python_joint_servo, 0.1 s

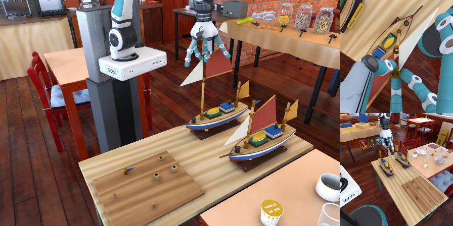R joints -4 8 103 3 67 -150, 547 51 376, 3 5 -100, -89 45 0, 11, tips 0 -15 145, 89 -29 145, 8 10 146, -8 11 146, -94 -31 144. Torso joints 697. Base. Camera 1147 -763 713, -60 61 -51, 72 70 -2
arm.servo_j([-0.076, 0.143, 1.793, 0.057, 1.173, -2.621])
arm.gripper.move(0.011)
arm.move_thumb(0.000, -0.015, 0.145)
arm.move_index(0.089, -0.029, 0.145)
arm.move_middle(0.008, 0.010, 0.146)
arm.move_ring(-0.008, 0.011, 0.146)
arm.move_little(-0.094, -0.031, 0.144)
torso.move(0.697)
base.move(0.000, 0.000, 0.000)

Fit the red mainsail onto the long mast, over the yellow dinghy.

arm.servo_j([-0.076, 0.146, 1.801, 0.057, 1.161, -2.623])
arm.gripper.move(0.001)
arm.move_thumb(0.000, 0.002, 0.135)
arm.move_middle(0.000, -0.003, 0.137)
arm.move_ring(0.000, -0.002, 0.137)
arm.move_little(-0.099, -0.033, 0.140)
